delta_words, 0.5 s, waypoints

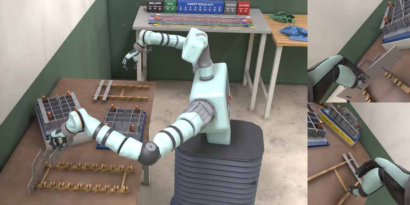R -131 934 1910, 0 100 0, -98 0 -21, 31, tips 13 17 104, 18 61 105, 3 61 105. L -385 942 1187, -9 99 5, 97 10 -22, 0, tips 13 -32 104, 18 -43 106, 4 -45 105. Base. Camera 1105, 0 52 85, 100 0 0

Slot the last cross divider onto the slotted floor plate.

R right 0 close 1t500500500i500500500m500500500 L right 140 away 71 cw 32 tipright 1t501493498i499505498m500502499 B500500500
